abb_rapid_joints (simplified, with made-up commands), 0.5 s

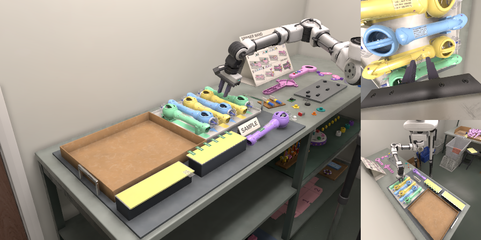R joints 66 102 -97 108 -98 74 -15, 766 -139 99, 26 -16 -95, 82 -48 30, 26. Torso joints 669. Base. Camera 579 1234 663, 25 -85 -46, -96 -28 0
MoveAbsJ [65.9,102.4,-97.4,108.1,-97.7,74.4,-15.2], v10, fine, tool0;
g_MoveTo 26.0;
Set_torso [669.2];
Set_base [0.0,0.0,0.0];

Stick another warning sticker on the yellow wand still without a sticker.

MoveAbsJ [60.6,98.1,-97.4,93.0,-81.8,82.9,-28.9], v150, fine, tool0;
Set_base [0.0,-0.1,0.0];
